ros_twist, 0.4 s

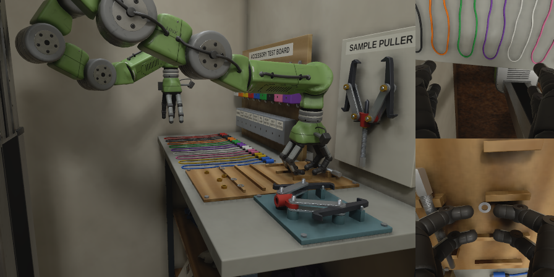R 660 -116 4, 1 10 -100, -100 9 0, 22, tips 18 -20 130, 18 18 130, -18 18 130, -18 -18 130. L 393 355 119, 0 0 -100, 0 -100 0, 126, tips 18 74 147, 18 -74 147, -18 -74 147, -18 74 147. Base. Camera 153 -828 259, 30 94 -18, 95 -31 -1

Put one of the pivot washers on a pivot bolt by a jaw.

right_twist: {linear: {x: 0.001, y: 0.000, z: -0.013}, angular: {x: 0.02, y: 0.00, z: 0.00}}
right_gripper: {position: 0.022}
right_thumb: {thumb_x: 0.000, thumb_y: 0.000, thumb_z: 0.002}
right_index: {index_x: 0.000, index_y: 0.003, index_z: 0.000}
right_middle: {middle_x: 0.000, middle_y: 0.003, middle_z: 0.000}
right_ring: {ring_x: 0.000, ring_y: -0.003, ring_z: 0.000}
left_twist: {linear: {x: 0.000, y: 0.000, z: 0.000}, angular: {x: 0.00, y: 0.00, z: 0.00}}
left_gripper: {position: 0.126}
left_thumb: {thumb_x: 0.000, thumb_y: 0.000, thumb_z: 0.000}
left_index: {index_x: 0.000, index_y: 0.000, index_z: 0.000}
left_middle: {middle_x: 0.000, middle_y: 0.000, middle_z: 0.000}
left_ring: {ring_x: 0.000, ring_y: 0.000, ring_z: 0.000}
cmd_vel: {linear: {x: 0.000, y: 0.000}, angular: {z: 0.000}}
